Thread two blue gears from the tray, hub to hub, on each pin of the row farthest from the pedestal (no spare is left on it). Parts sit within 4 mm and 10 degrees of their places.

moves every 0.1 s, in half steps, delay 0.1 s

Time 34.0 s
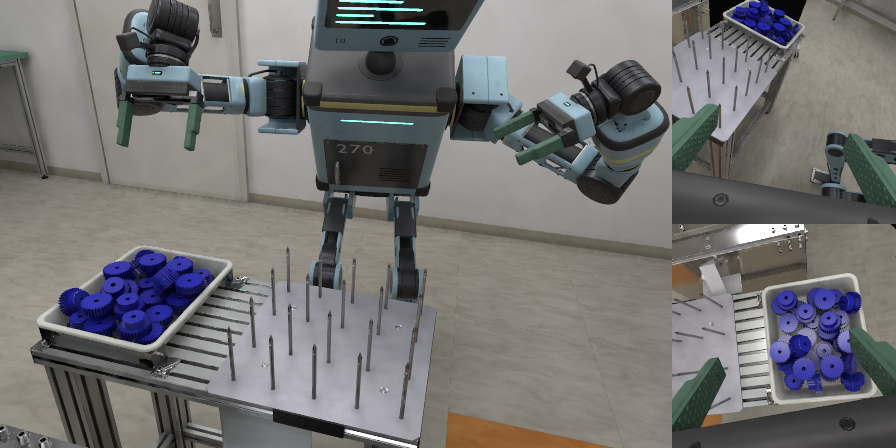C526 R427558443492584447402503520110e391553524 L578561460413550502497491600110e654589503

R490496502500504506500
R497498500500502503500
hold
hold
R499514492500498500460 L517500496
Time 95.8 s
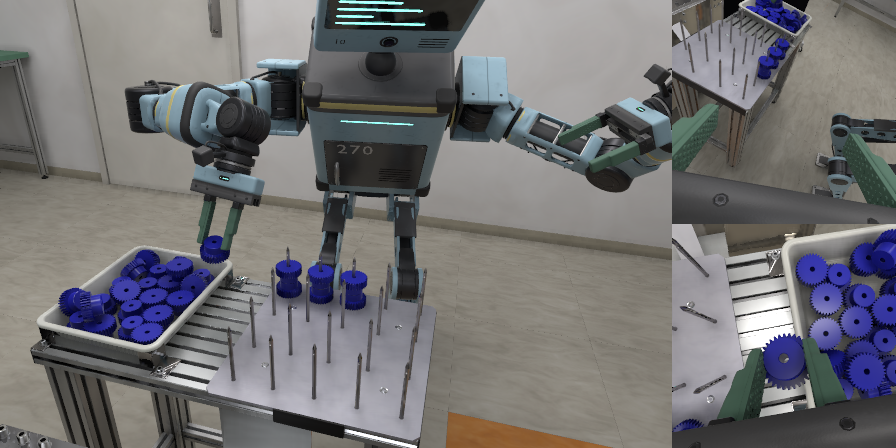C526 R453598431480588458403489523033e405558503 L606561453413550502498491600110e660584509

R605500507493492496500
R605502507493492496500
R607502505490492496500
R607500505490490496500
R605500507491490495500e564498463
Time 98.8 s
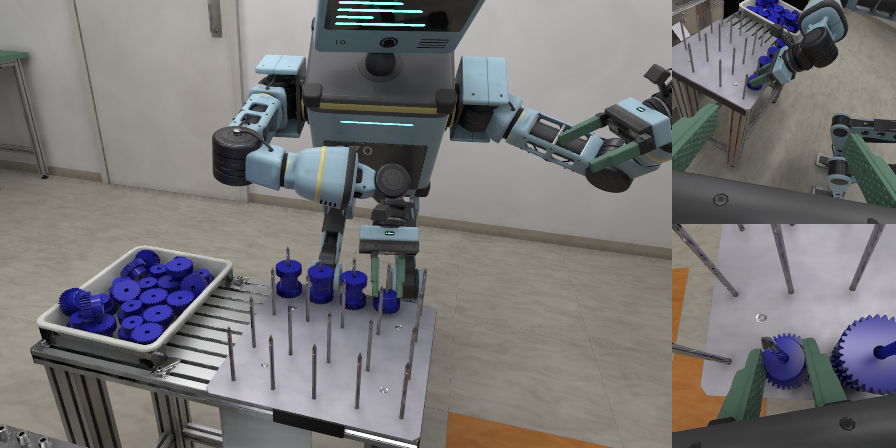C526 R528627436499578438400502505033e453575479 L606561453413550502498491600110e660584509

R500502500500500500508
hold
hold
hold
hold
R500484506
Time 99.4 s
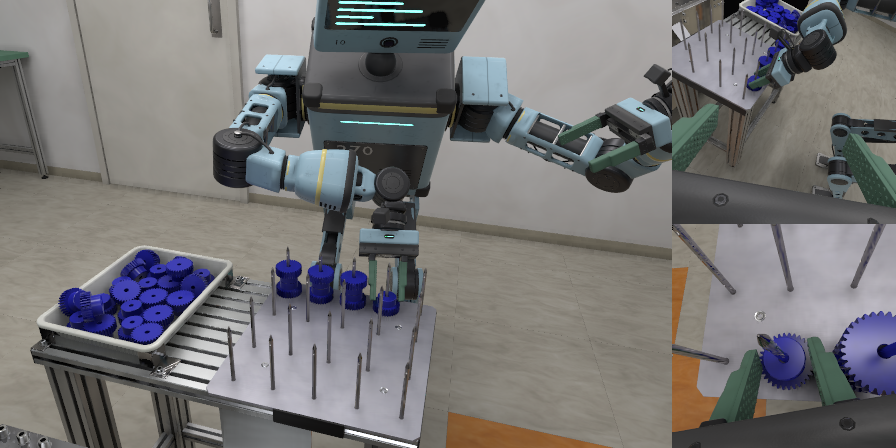C526 R528628436499578438400502505041e453575480 L606561453413550502498491600110e660584509

R501464514
R500440521
R498422527e493454496
R484414531503500500500e479446500
R462420531504500501500
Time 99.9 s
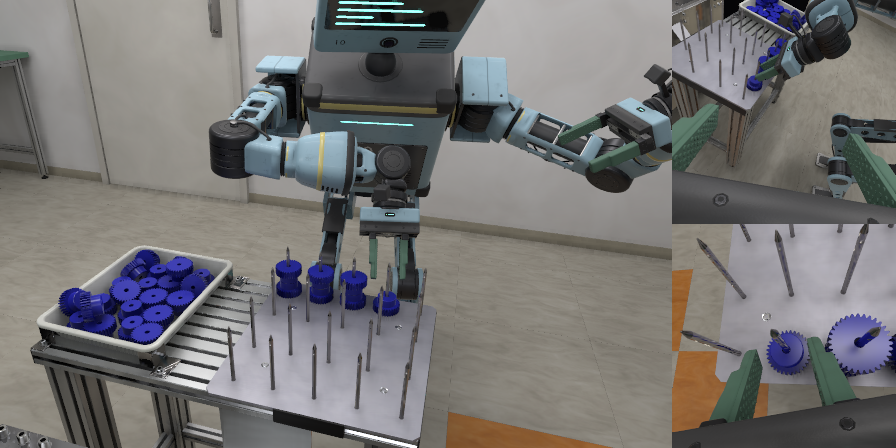C526 R528616440499578437400502505041e452569479 L606561453413550502498491600110e660584509

R431448525506498502500
R406478516507498501517
R396496510506500500500
R394502509506500500500e400498545
R394504509507500501500e397496554
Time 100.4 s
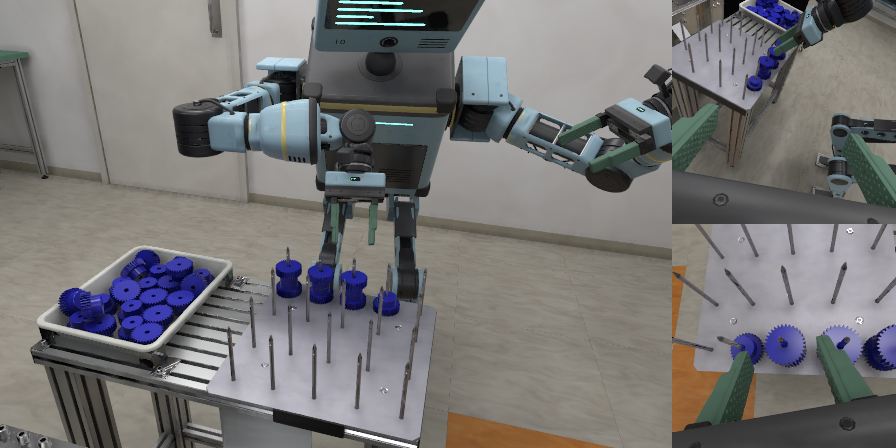C526 R508604446499581441400502503059e432563485 L606561453413550502497491600110e660584509

R393504507e401498562
R394504509504500501500
R394502509504498501500
R394502509506498500500
R394504509506500500500
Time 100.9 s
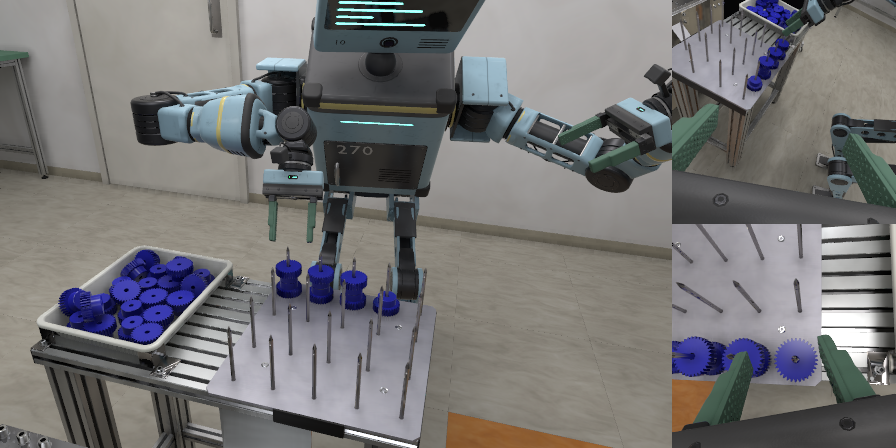C526 R479605448500583444400501503058e406563502 L606561453413550502497491600110e660584509

R394504509504500501500e438494586
R394502509504500501500
R394502509506500500500
R394504509506500500500
R400504508504498501500
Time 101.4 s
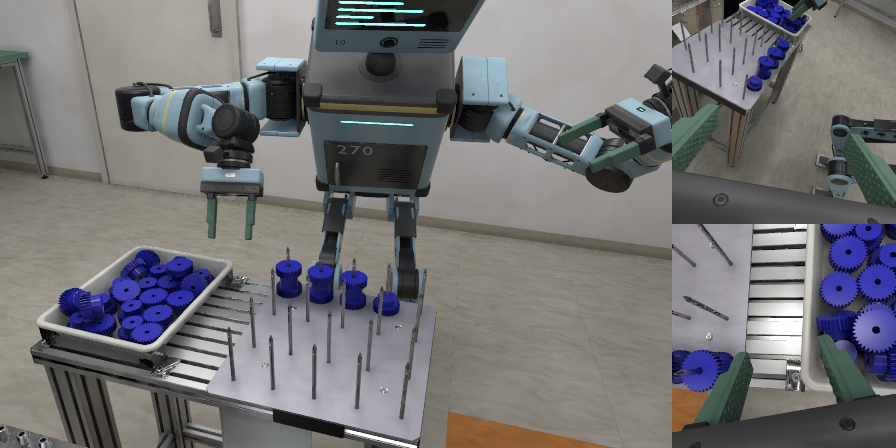C526 R450606451500585448400501502058e389563526 L606561453413550502497491600110e660584509

R408502508504498501500
R431502506
R455502503
R479500500502500501500
hold
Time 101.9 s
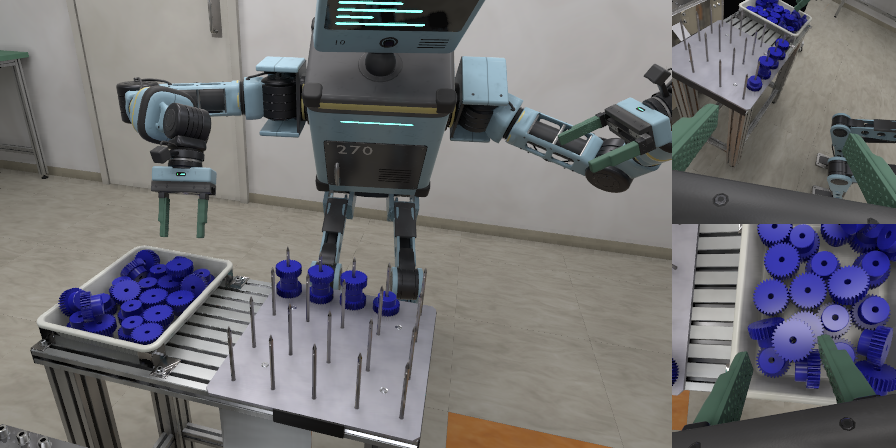C526 R429606453500587450400501501058e384563542 L606561453413550502497491600110e660584509

hold
hold
R500520497
R499540492
R501554487e505504486
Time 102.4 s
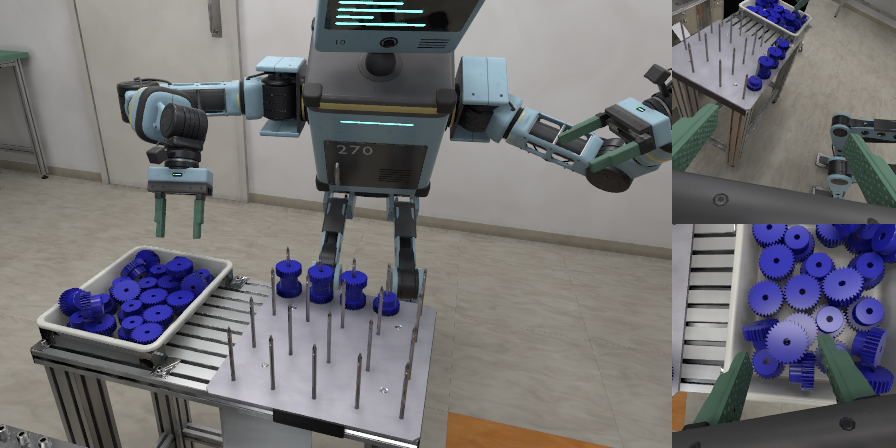C526 R428608452500587451400500501058e384563542 L606561453413550502498491600110e660584509

R499558486
R499548489
R501536493502500501500
R500518494
R498508499
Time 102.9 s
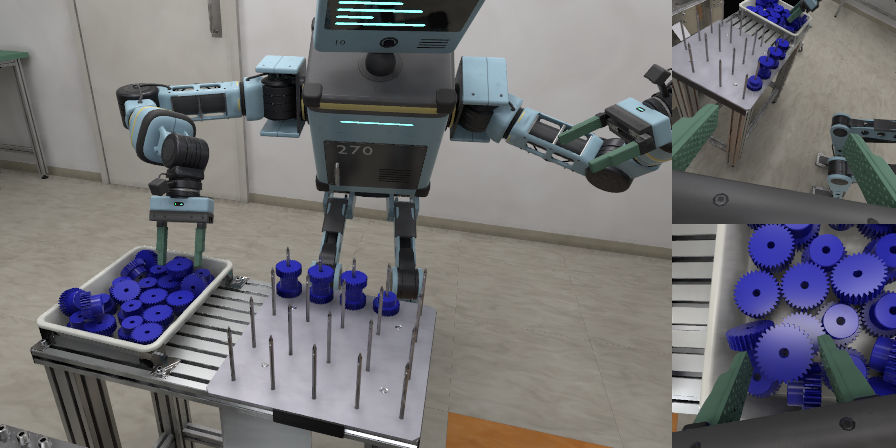C526 R428621449499587451400500501058e385566539 L606561453413550502498491600110e660584509

R500502500
hold
hold
R500500500500500500460
R500500500500500500460
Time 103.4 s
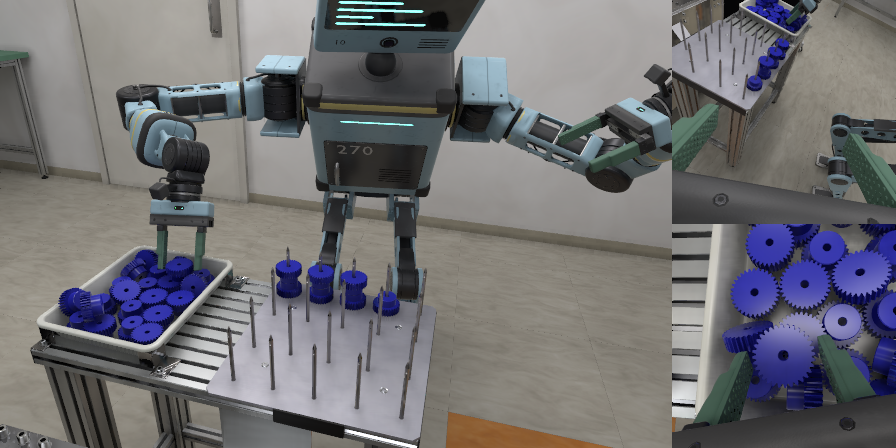C526 R428622449499587452400500501058e385566538 L606561453413550502498491600110e660584509

R500500500500500500460
R500500500500500500490
R500500500500500500490
R500500500500500500490
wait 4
R500482500
R503464500
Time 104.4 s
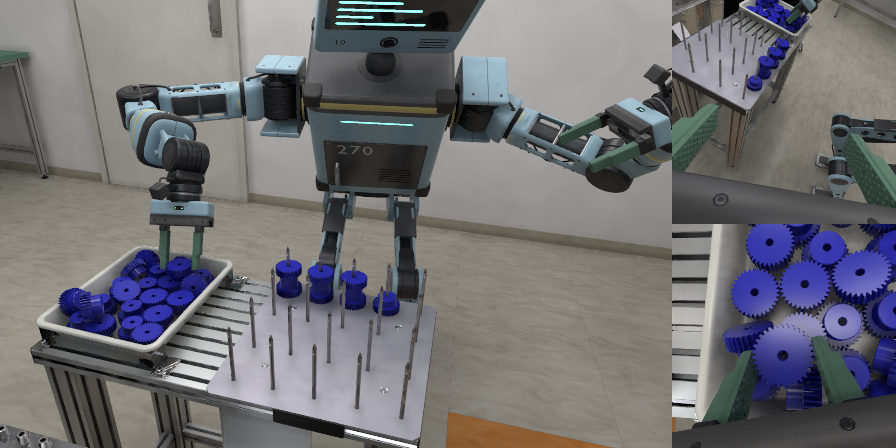C526 R428622449499588452400500501049e385566538 L606561453413550502498491600110e660584509

R523448498500498500500
R545440494500496500500
R570442490500494500500
R590452488500492500500
R598460488500490500500e531484428
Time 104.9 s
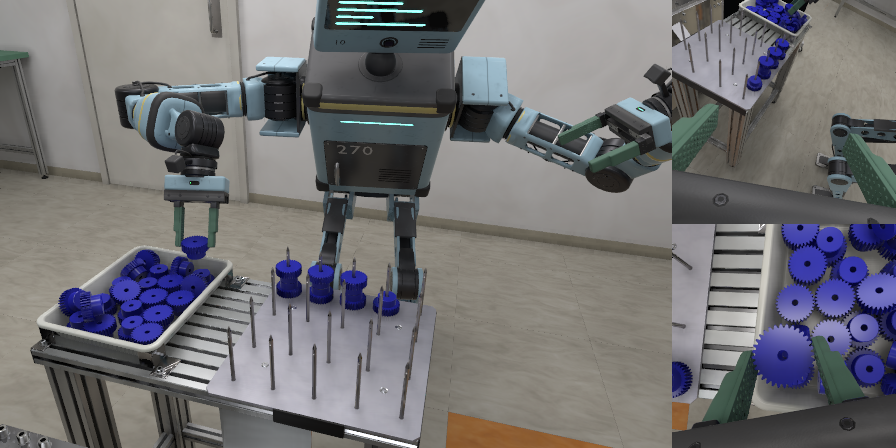C526 R440607447501587451400500497049e387563533 L606561453413550502498491600110e660584509

R601466487500490500500e539478425
R603472486501490498500
R604480487500490497500
R604490487498490499500
R607494487498490499500e562490426
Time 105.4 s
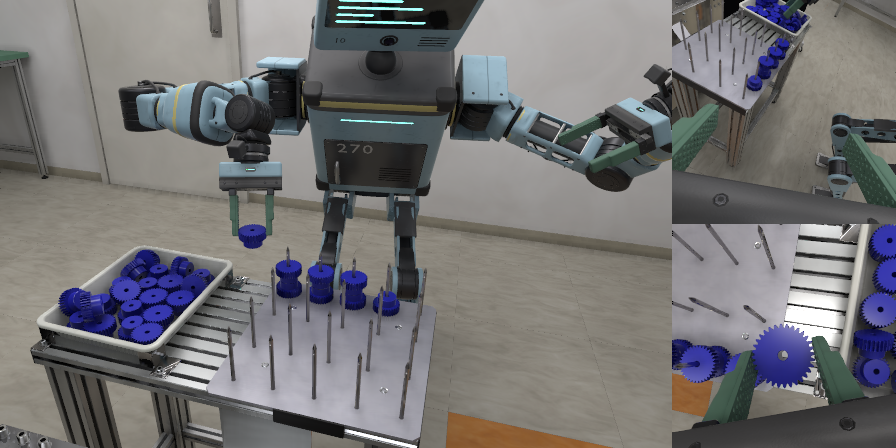C526 R471600444507587452401500487049e401560508 L606561453413550502498491600110e660584509

R607498487500490500500e567488429
R606500489500490500500e571496434
R607500487498490499500e578498438
R607502487498490499500e581498443
R607502487500490500500e584496449
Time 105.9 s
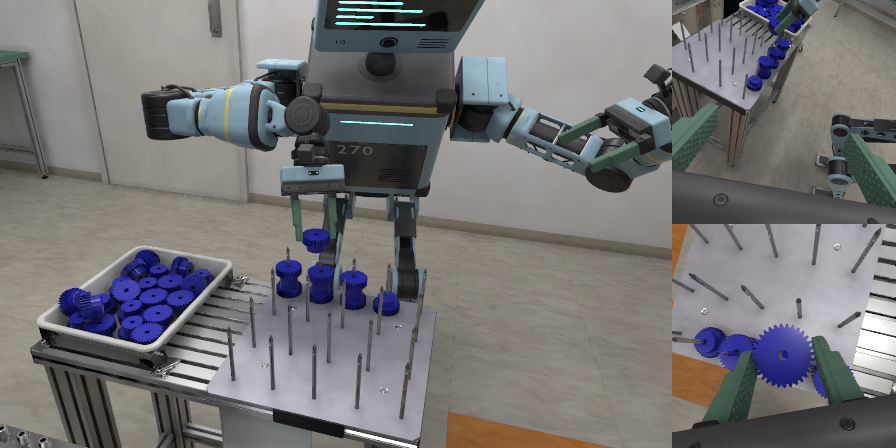C526 R497600441511587453402500479049e417558493 L606561453413550502498491600110e660584509

R604502487500490500500e583496456
R600500489498492499500
R590500491498492499500
R568502493
R545500494501496498500
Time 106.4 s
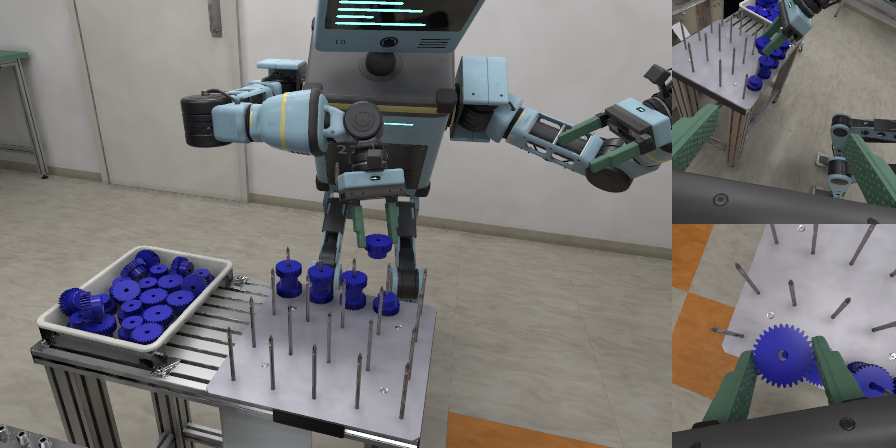C526 R524600438515587454404500471049e440557482 L606561453413550502498491600110e660584509

R521500497
R506500500498498499500
hold
hold
R499508502502500501500
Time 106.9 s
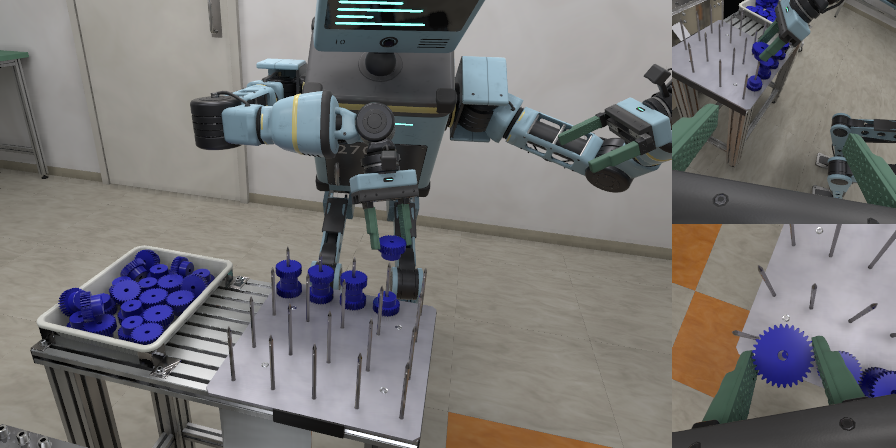C526 R528600437516587454405501469049e445558480 L606561453413550502498491600110e660584509

R499518502
R500524500500500503500
R500526500
R502534501
R500546500
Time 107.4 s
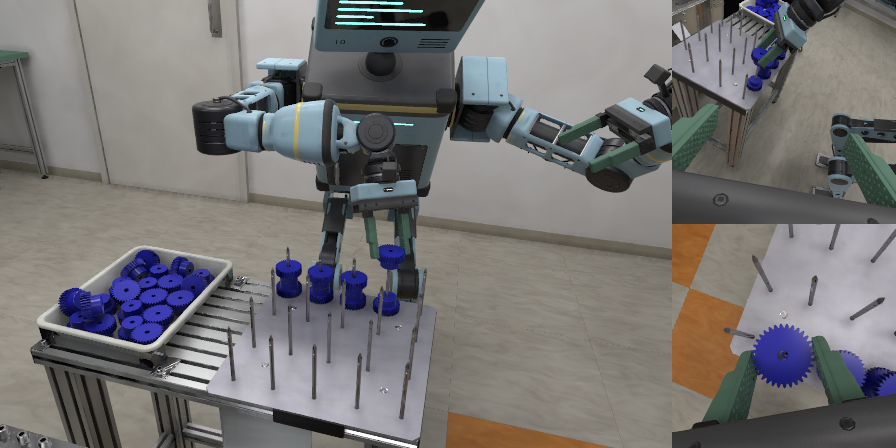C526 R528606437515588454405500469049e445560480 L606561453413550502498491600110e660584509

R502558501e500526500
R502562501e500528500
R502550501e499524502
R502534501
R502516501
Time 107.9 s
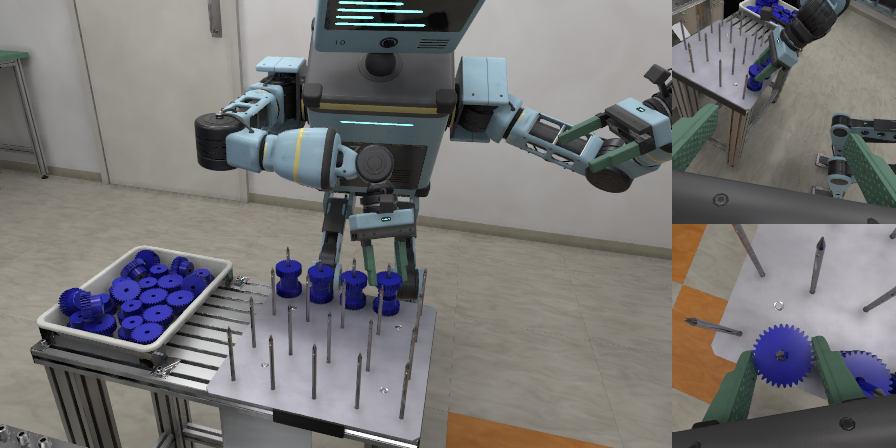C526 R528620437515588454405500470049e445567480 L606561453413550502498491600110e660584509

R502506501500500500510
R502502501501500498506
hold
R498500499500500500500
hold
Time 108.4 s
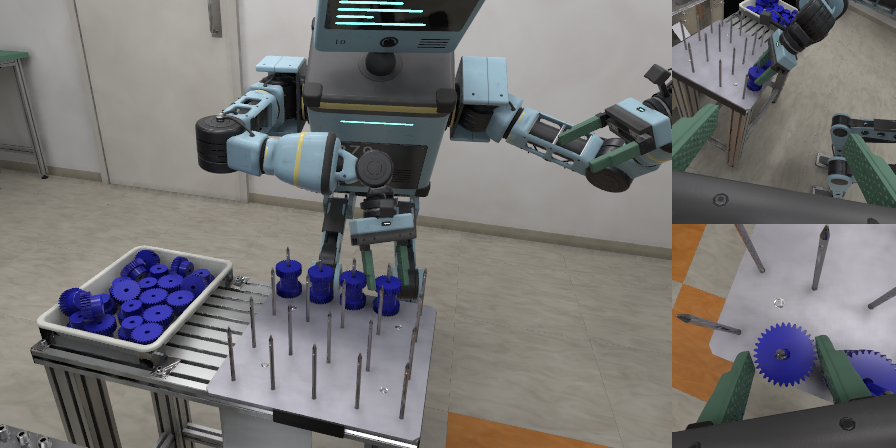C526 R528622437515588455405501470055e445569480 L606561453413550502497491600110e660584509

hold
R499482504
R495462509
R492440515
R487426518
R462430520500502500500
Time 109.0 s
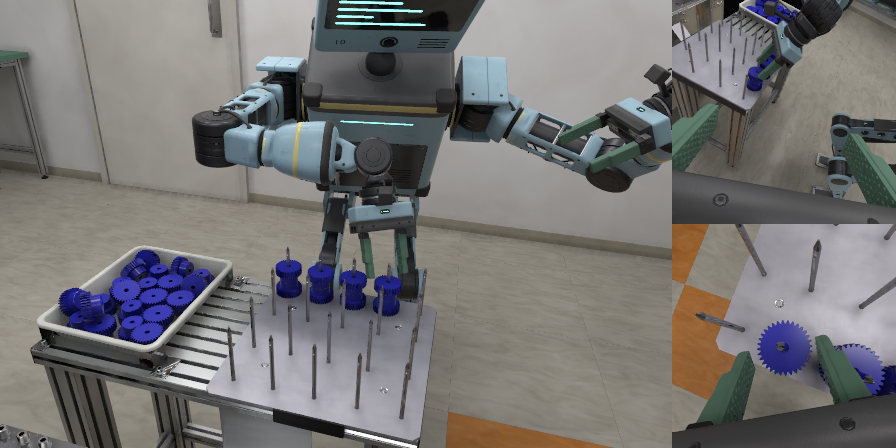C526 R527614439515588454405500469055e444565481 L606561453413550502498491600110e660584509

R430448516500504500500e432468523
R409472511e419482533
R398492507500502500486e411496542
R394500506500502500500
R394500506500502500500
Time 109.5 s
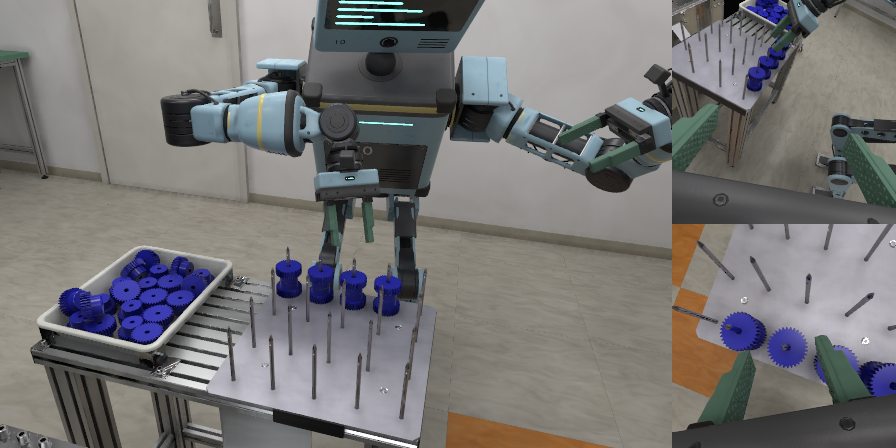C526 R508602443514587453404500471047e426559488 L606561453413550502497491600110e660584509

R394500506500504500500
R394502506e424502566
R396502507e427500572
R397500506500502500500e431502576
R394500506500504500500e441504576
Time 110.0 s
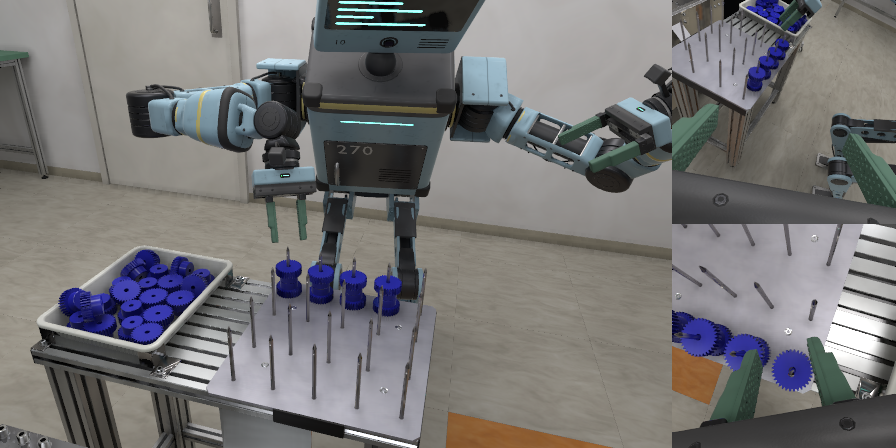C526 R479602444513587453404500473041e403560505 L606561453413550502497491600110e660584509

R394500506e449502577
R394502506500502500500
R394502506500504500500
R395504504
R397508506499502502500
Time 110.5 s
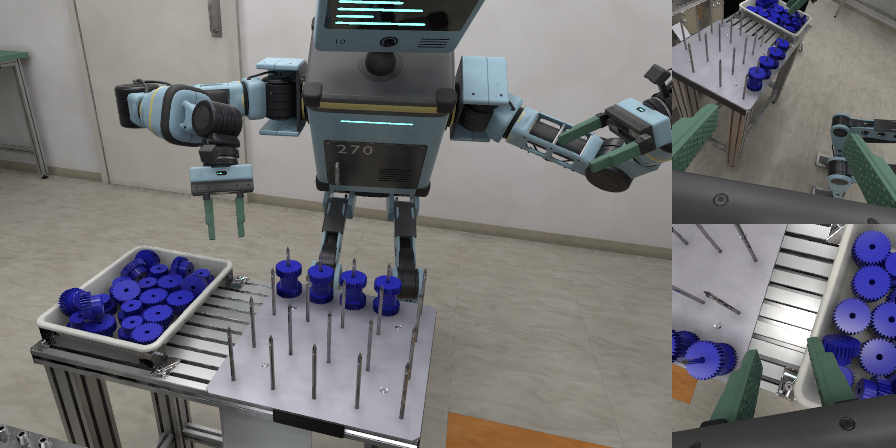C526 R450602446512587452403500476041e389561527 L606561453413550502497491600110e660584509

R396514507
R396518507500502500500
R397522506500504500500
R400524505
R404524507500502500500
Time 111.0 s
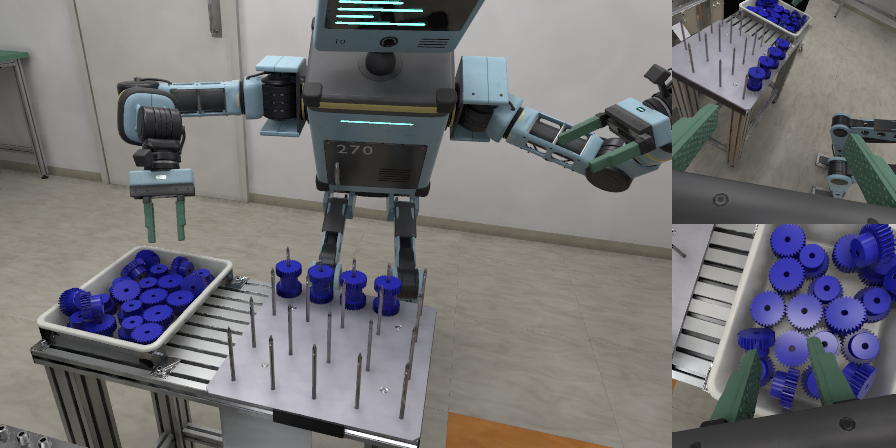C526 R422606447511587451402500478041e384563544 L606561453413550502497491600110e660584509

R413522506500502500500
R434516503
R456510502500502500500
R480504501
R494502500
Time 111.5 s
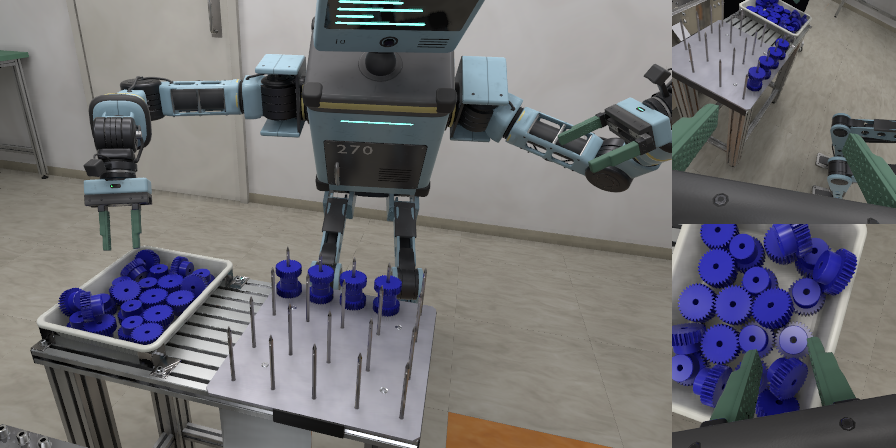C526 R401611449510586451402500480041e382564551 L606561453413550502497491600110e660584509

hold
R500500500
R500502500
R500512497
R501524493
R501540487498500499500
